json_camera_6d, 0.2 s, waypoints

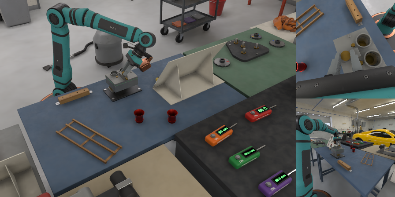R -134 -149 1597, -58 76 29, -39 -57 72, 24. Base. Camera 1030, 0 -78 -62
{"arm": {"position": [-0.134, -0.149, 1.597], "rotation": [-0.714, -0.309, -0.629, -0.387, -0.574, 0.722], "gripper": 0.024}, "base": [0.000, 0.000, 0.000]}

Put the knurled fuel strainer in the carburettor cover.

{"arm": {"position": [-0.133, -0.148, 1.597], "rotation": [-0.715, -0.285, -0.639, -0.411, -0.569, 0.713], "gripper": 0.036}, "base": [0.000, 0.000, 0.000]}
